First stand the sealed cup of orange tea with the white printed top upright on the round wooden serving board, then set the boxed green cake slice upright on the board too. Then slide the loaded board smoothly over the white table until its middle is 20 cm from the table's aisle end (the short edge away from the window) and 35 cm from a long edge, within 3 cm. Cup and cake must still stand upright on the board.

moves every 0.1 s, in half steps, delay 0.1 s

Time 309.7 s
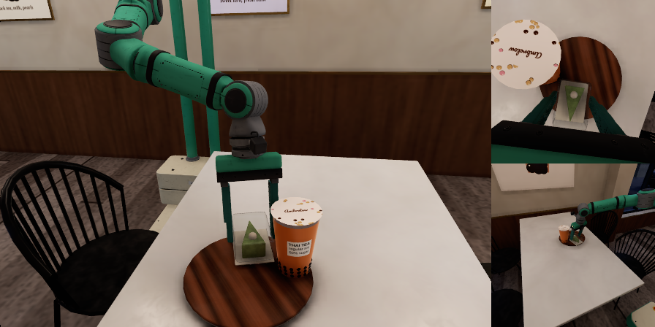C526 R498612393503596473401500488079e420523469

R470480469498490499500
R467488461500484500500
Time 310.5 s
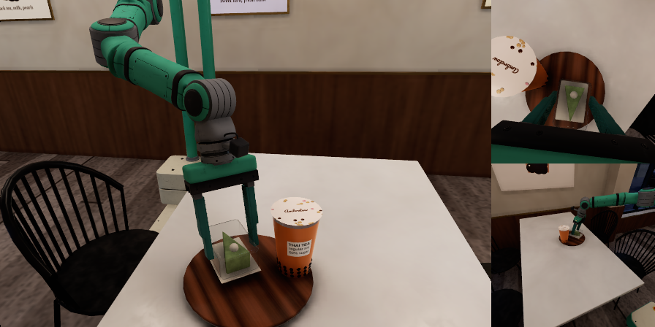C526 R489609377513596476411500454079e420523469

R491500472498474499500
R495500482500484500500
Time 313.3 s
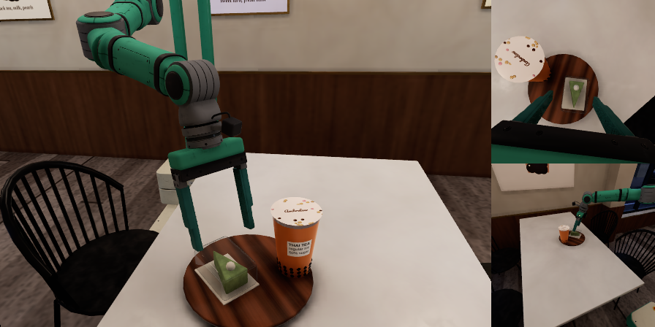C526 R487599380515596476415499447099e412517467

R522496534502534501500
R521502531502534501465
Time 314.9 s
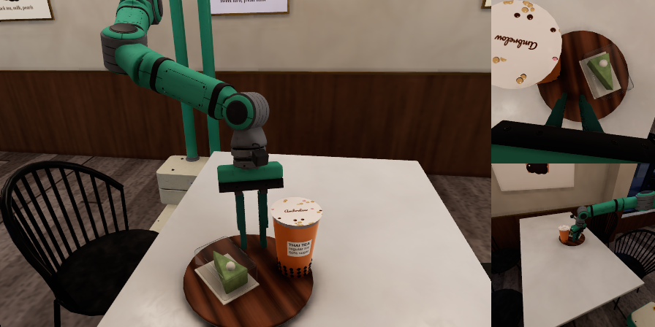C526 R500619394503597474401500489030e423526470

hold
R499502497
R499508497
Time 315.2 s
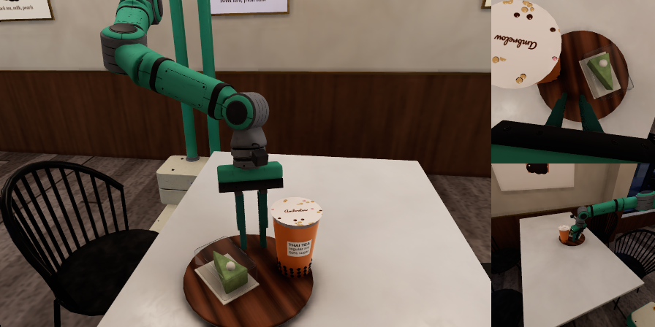C526 R500619394503597474401500489030e424526470

R500512500
R500514500
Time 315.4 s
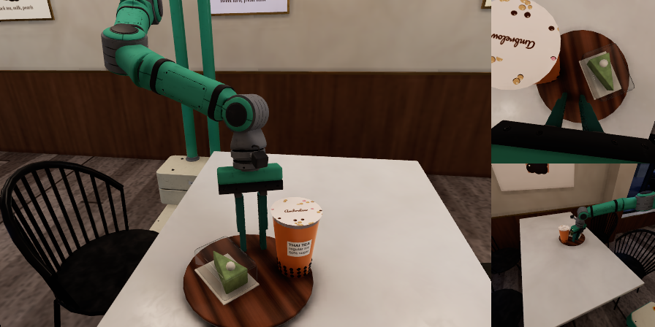C526 R500621394503597475401500488030e424527470

R500514500
R500518500500502500500
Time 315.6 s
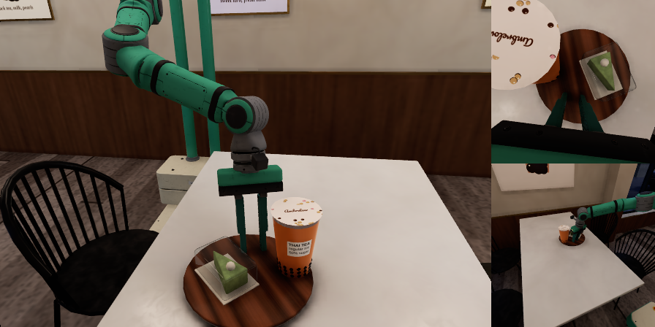C526 R500621394503597474401500488030e424527470

R500522500
R500526500
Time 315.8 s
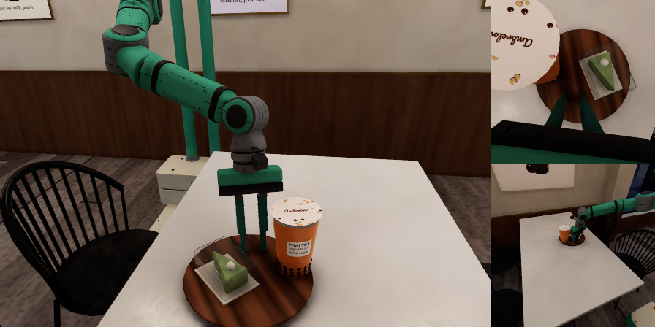C526 R500621394503597475401500489030e424527470

R500528500
hold
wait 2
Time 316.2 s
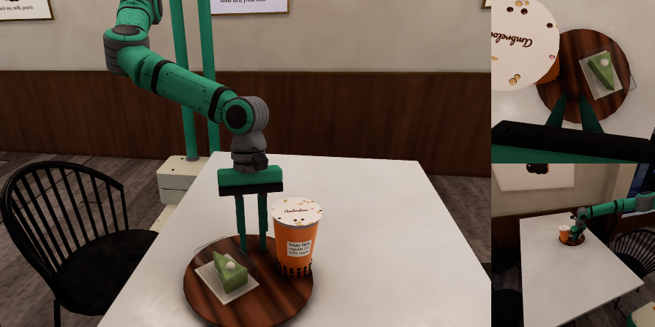C526 R500621394503597475401500489030e425528470

R499528506
R499528513
R497528525500500500500
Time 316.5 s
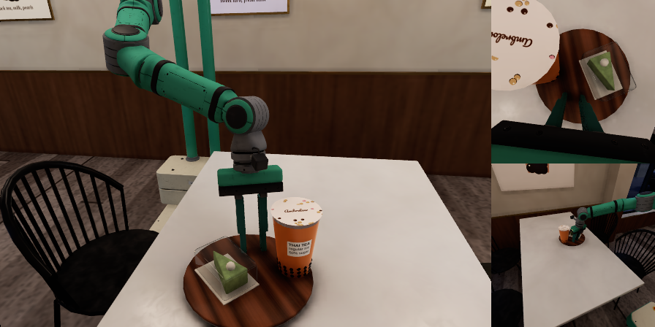C526 R500621394503596474401500489030e424527470

R495528540
R495530550
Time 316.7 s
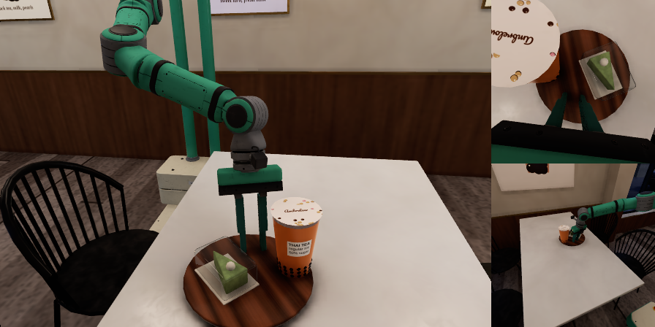C526 R499621396503596473401500489030e420527470

R494530557
R493530558
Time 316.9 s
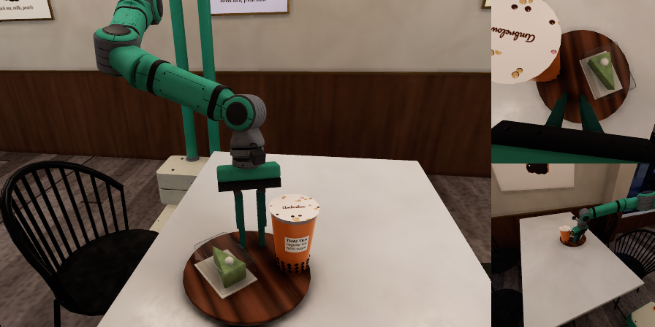C526 R499621400503596472401500489030e416527469

R493530558
R495530559
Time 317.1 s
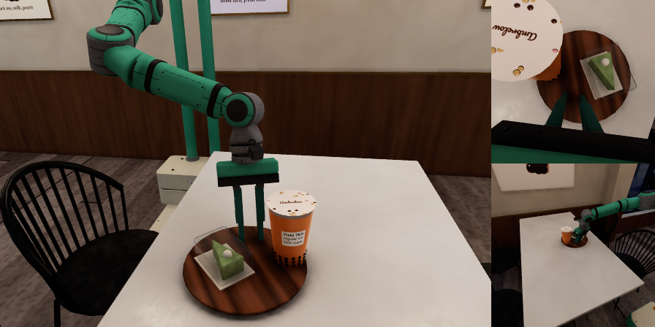C526 R498621405503596472401500489030e413527469

R495530559
R495530559
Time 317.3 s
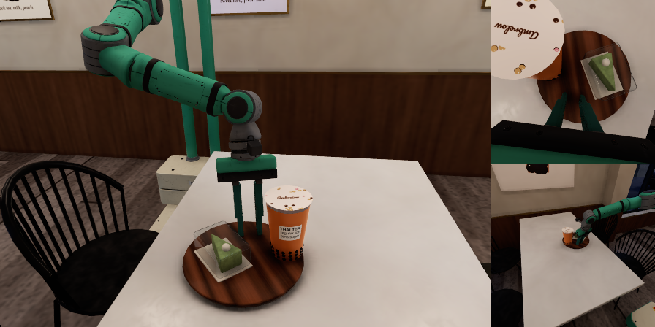C526 R498621410503596472401500489030e410526469

R493530558
R492530560
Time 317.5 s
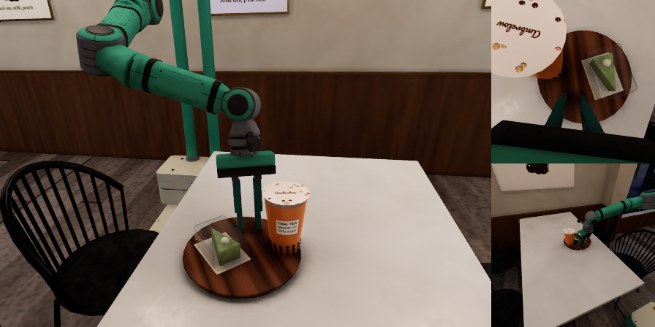C526 R497621415503596471401500489030e407526469

R493530558
R495530555
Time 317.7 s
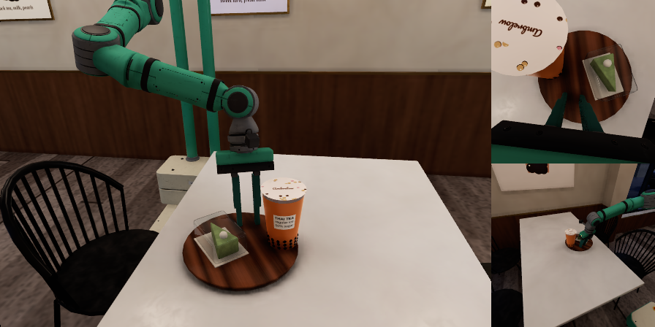C526 R497621420503596472401500489030e405526469

R495530548
R495530540
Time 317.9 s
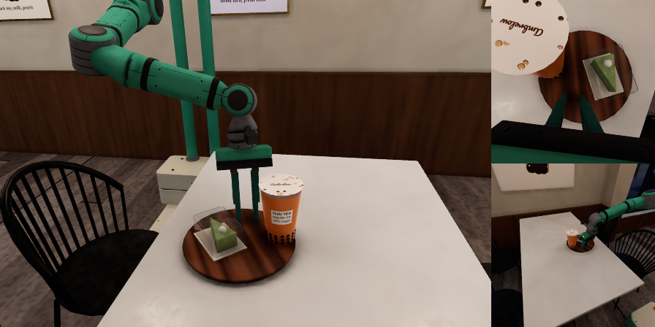C526 R496621424503596471401500490030e404526469

R496530529
R496522523
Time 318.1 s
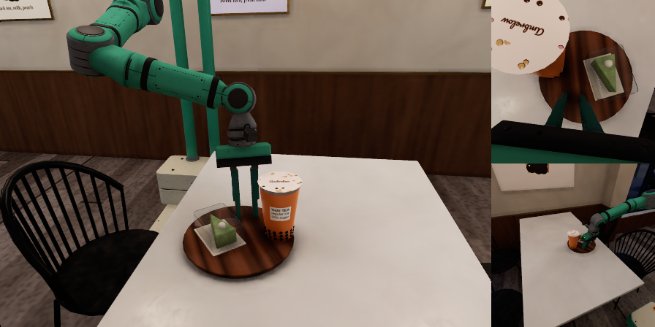C526 R496621426503596472401500489030e403527469

R498514519
R499504513
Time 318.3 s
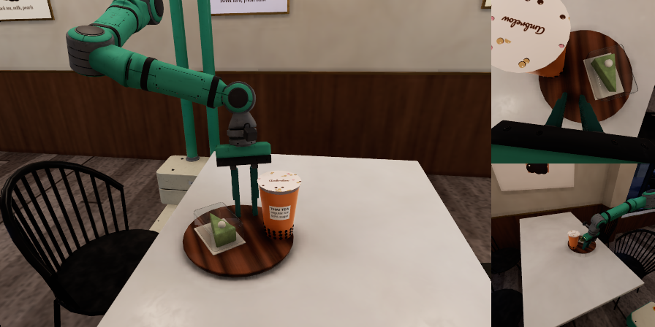C526 R496621427503596472401500489030e403526469

R498494508
R498490504
